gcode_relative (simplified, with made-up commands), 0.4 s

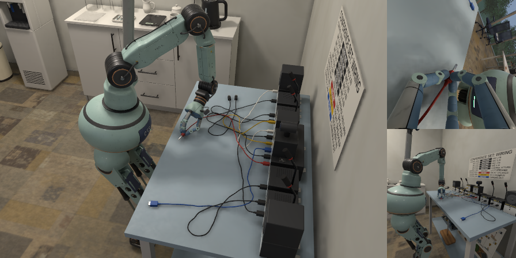R 248 21 33, -26 -78 -57, -91 1 41, 6, tips 0 -13 145, 5 3 141, -11 9 144. Base. Camera 596 -1158 1027, -20 76 -62, 97 25 0

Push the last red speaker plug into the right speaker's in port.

G91 G1 X32.3 Y-57.2 Z24.6 A-0.6 B-0.1 C-22.6 S0.0
M100 (thumb) 0.0 0.6 -0.4
M100 (index) 0.2 0.5 -0.4
M100 (middle) -2.6 0.9 1.4
